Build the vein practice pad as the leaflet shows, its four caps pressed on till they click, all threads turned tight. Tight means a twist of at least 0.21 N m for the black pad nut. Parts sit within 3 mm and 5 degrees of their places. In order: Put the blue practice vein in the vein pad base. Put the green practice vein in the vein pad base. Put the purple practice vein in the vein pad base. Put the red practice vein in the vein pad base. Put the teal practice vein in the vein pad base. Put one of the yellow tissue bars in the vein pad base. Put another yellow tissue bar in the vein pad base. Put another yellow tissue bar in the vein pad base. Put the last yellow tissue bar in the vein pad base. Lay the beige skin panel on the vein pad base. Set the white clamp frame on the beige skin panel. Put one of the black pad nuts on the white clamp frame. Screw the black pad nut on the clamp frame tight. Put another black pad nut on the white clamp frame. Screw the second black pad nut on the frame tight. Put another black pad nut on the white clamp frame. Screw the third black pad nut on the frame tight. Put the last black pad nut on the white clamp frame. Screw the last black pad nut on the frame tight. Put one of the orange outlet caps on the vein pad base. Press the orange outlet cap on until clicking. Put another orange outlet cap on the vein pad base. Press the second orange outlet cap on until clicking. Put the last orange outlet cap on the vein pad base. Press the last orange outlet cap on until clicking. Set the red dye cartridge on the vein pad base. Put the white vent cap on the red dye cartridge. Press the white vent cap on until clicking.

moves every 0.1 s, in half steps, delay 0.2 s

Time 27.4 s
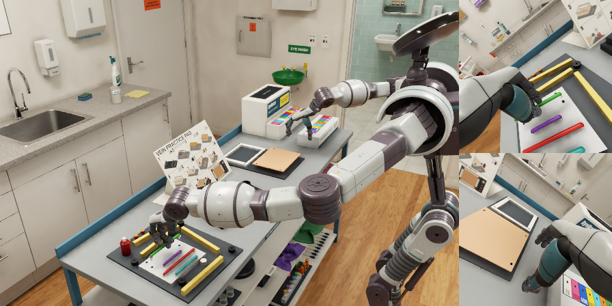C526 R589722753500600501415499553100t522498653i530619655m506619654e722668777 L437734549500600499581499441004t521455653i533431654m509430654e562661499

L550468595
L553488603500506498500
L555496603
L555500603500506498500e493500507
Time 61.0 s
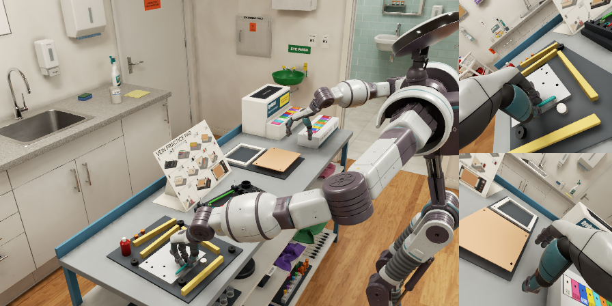C526 R589722753500600501415499553100t522498653i530619655m506619654e722668777 L457744533501600500581499441004t521455653i533431655m509430654e576650482

L511424537500504500500
L519426562500506498500
L527446587500506498500
L529466601
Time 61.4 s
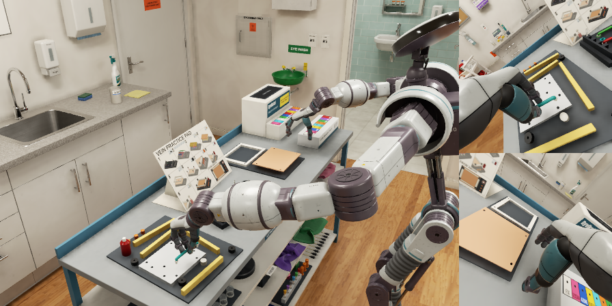C526 R589722753500600501415499553100t522498653i530619655m506619654e722668777 L458730537501600500580499440004t521455653i533431655m509430654e578645480

L533488609500504500500
L532494611500506500500
L534500611
L534500611502504498500
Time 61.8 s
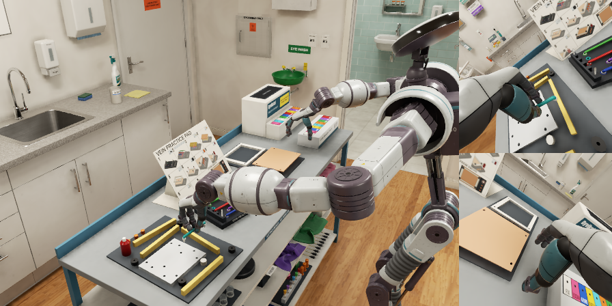C526 R589722753500600501415499553100t522498653i530619655m506619654e722668777 L464724555501600499578499438004t521455653i533431655m509430654e577645480

L534500611502506500500e473520528
L534500611500506500500e471520532
L534498611500504500500
L535502609500504498500
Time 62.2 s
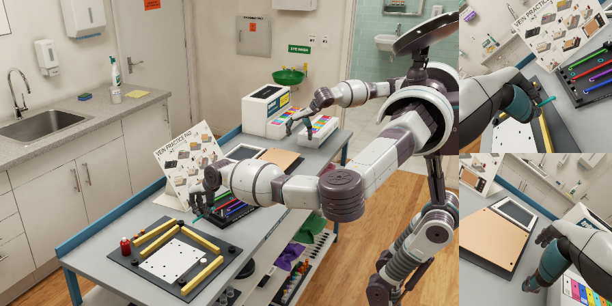C526 R589722753500600501415499553100t522498653i530619655m506619654e722668777 L470724577501600499576499435004t521455653i533431655m509430654e572649485

L533500609500504500500
L532500611500506500500
L534504611500506500500
L535508609e463534557
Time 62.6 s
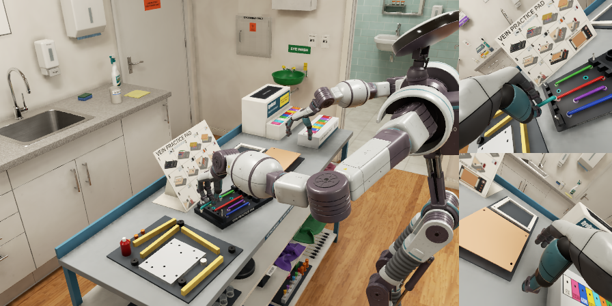C526 R589722753500600501415499553100t522498653i530619655m506619654e722668777 L478724602501600499574498433004t521455653i533431655m509430654e566655493

L533520605500504500500e465534559
L529532599500506500500e469538559
L523550576500506500500e478540550
L516562550e489536535
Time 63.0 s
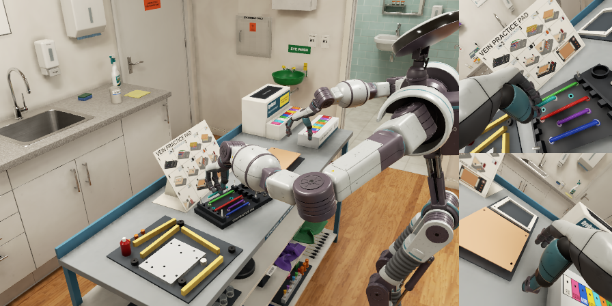C526 R589722753500600501415499553100t522498653i530619655m506619654e722668777 L485726624502600499572498430004t521455653i533431655m509430654e559662504

L508560523502502500500
L503546508
L500528500500502500500
hold
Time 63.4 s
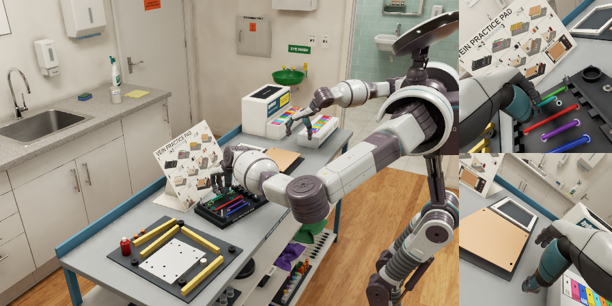C526 R589722753500600501415499553100t522498653i530619655m506619654e722668777 L487737633502600499570498429004t521455653i533431655m509430654e555669512

L500502500
hold
hold
hold
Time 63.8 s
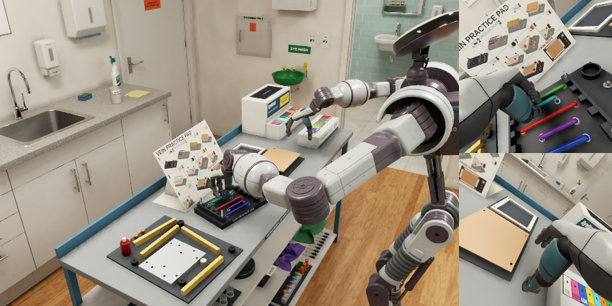C526 R589722753500600501415499553100t522498653i530619655m506619654e722668777 L487740633502600498569498428004t521455653i533431655m509430654e556671513

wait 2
L498504502498500498500
L498506502495500493500
L498510502
L498510502
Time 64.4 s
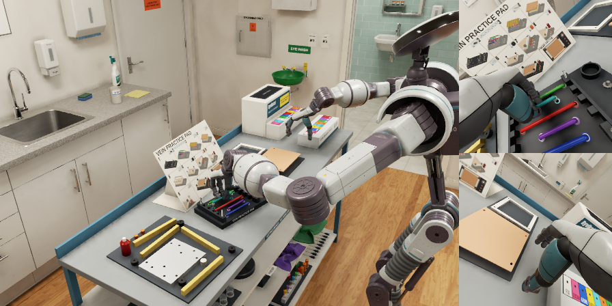C526 R589722753500600501415499553100t522498653i530619655m506619654e722668777 L488740633502600498569497428004t521455653i533431655m509430654e556671513

L500510500
L500506500
L500504500
L500504500
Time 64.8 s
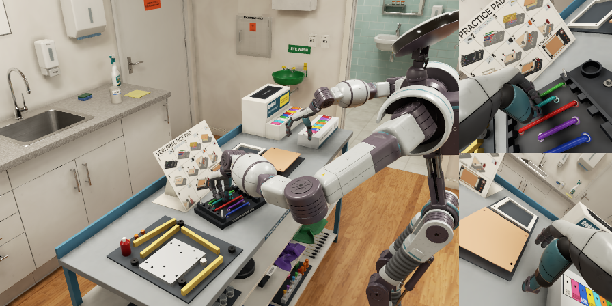C526 R589722753500600501415499553100t522498653i530619655m506619654e722668777 L487742633505600496569494428004t521455653i533431655m509430654e555672515

hold
hold
hold
hold
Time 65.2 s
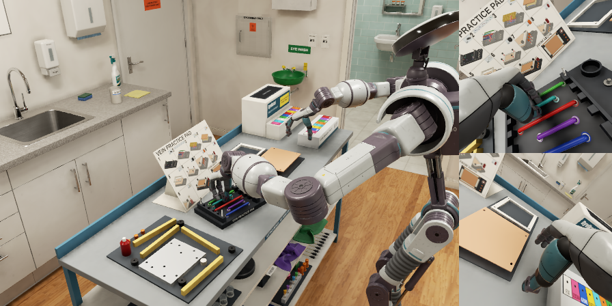C526 R589722753500600501415499553100t522498653i530619655m506619654e722668777 L487743633505600496569494428004t521455653i533431655m509430654e555672515

Lt500492498i500504499m500504498
Lt500497499i500501499m500501499
Lt500501500i500499500m500499500
hold
Li500499500m500499500
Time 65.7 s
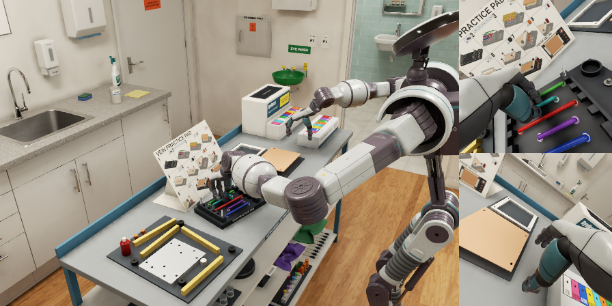C526 R589722753500600501415499553100t522498653i530619655m506619654e722668777 L487743633505600496569494428005t521456653i534430655m509430654e555672515

Lt500501500i500499500m500499500
Lt500502500i500498500m500498500
hold
L500498500t500501500i500497500m500498500
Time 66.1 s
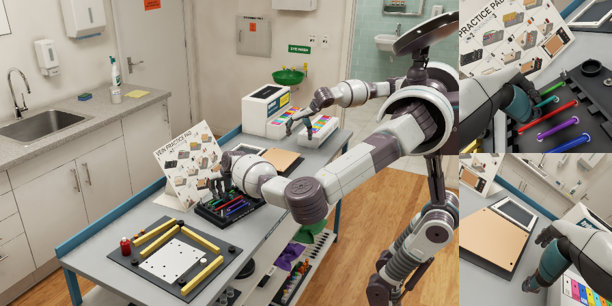C526 R589722753500600501415499553100t522498653i530619655m506619654e722668777 L487743633505600496569494428009t521457653i534429655m509428654e555672515

L502484498m500498500
L500464498i500498500m500498500
L495442493502500502500t500504500i500495500m500495500
L485432487504498504500t500507500i500493500m500493500
